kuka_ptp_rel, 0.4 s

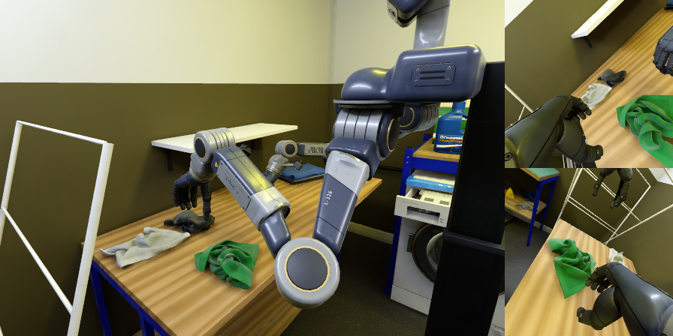R joints 19 56 -77 84 65 -60 -18, 469 69 941, 0 2 -100, 29 96 2, 43, tips 15 19 124, 21 76 125, 4 77 125, -12 78 122, -28 80 109. L joints 88 54 -66 112 61 -79 -2, 448 363 1053, 9 -2 -100, -98 16 -9, 59, tips 15 -10 125, 21 -84 126, 4 -84 125, -13 -84 122, -28 -87 109. Torso joints 650. Base. Camera -102 754 1354, 64 -71 -28, -75 -66 -3

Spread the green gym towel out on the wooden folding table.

R: PTP_REL {A1 -5.59, A2 -2.52, A3 0.32, A4 -8.44, A5 2.98, A6 4.85, A7 -9.85}
R: GRIP(46.5)
R: SET_thumb({thumb_x -0.9, thumb_y -9.4, thumb_z 0.8})
R: SET_index({index_x 0.0, index_y 4.1, index_z 0.0})
R: SET_middle({middle_x 0.0, middle_y 3.4, middle_z 0.8})
L: GRIP(59.2)
